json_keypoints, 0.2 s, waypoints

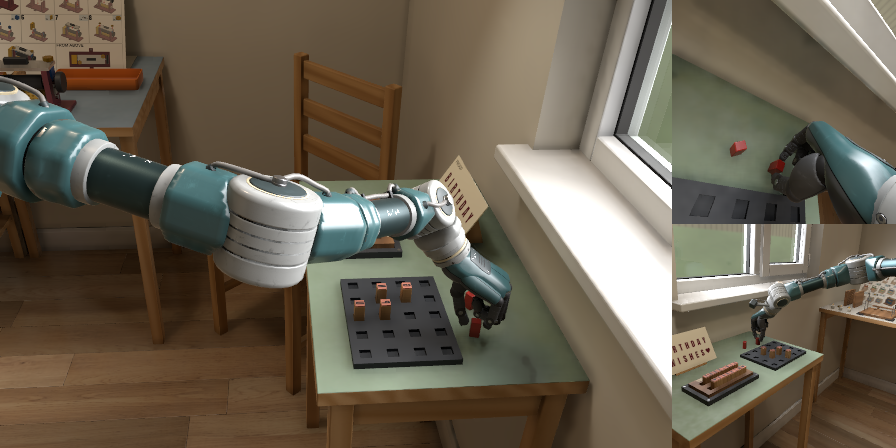R 590 -520 33, 0 1 -100, 57 -82 -1, 10, tips 15 29 124, 15 65 126, 6 43 74, -10 40 66, -22 39 59. Base. Camera -125 -894 687, 61 59 -53, 71 -71 3
{"arm": {"points": [590.0, -520.8, 153.0, 581.3, -507.7, 33.1, 598.5, -532.7, 32.9], "thumb": [14.8, 28.9, 124.1], "index": [14.9, 65.1, 125.7], "middle": [6.3, 43.4, 74.1], "ring": [-10.0, 40.4, 65.8], "little": [-21.7, 38.9, 59.2]}, "base": [0.0, 0.0, 0.000]}

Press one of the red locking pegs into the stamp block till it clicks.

{"arm": {"points": [590.3, -520.9, 152.5, 581.7, -507.7, 32.6, 599.0, -532.9, 32.5], "thumb": [14.7, 29.0, 124.1], "index": [14.6, 64.7, 125.6], "middle": [6.6, 43.6, 73.7], "ring": [-10.0, 40.4, 65.7], "little": [-21.3, 38.8, 58.7]}, "base": [0.1, 0.0, 0.000]}
